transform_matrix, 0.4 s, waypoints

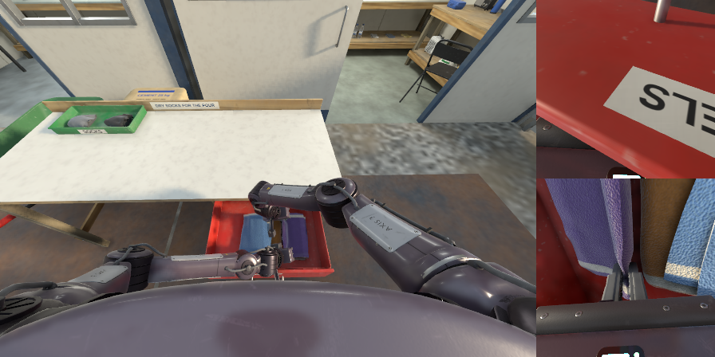R 465 -73 708, 18 -40 -90, 0 91 -41, 8. L 314 -74 707, 35 -38 -85, 0 91 -41, 8. Base. Head 0 54. Camera 128 1 1506, 58 0 -81, 0 -100 0
right matrix: -0.984 0.000 0.176 0.465 -0.071 0.913 -0.401 -0.073 -0.161 -0.408 -0.899 0.708; gripper: 0.008
left matrix: -0.937 -0.002 0.350 0.314 -0.146 0.912 -0.384 -0.074 -0.319 -0.411 -0.854 0.707; gripper: 0.008
base: 0.000 0.000 0.000
head: -0.001 0.949

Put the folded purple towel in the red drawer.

right matrix: -0.984 0.001 0.176 0.466 -0.072 0.911 -0.406 -0.073 -0.161 -0.412 -0.897 0.708; gripper: 0.026
left matrix: -0.937 -0.002 0.350 0.314 -0.145 0.912 -0.384 -0.074 -0.319 -0.410 -0.854 0.707; gripper: 0.029
